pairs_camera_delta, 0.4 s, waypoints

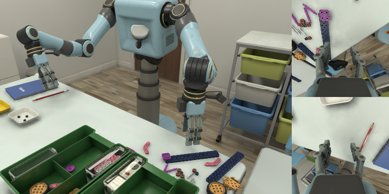R -422 -47 1000, 32 93 19, -71 10 69, 60. L 140 127 746, -2 89 47, -18 -46 87, 60. Camera 503, 1 -89 -46

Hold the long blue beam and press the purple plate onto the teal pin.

done
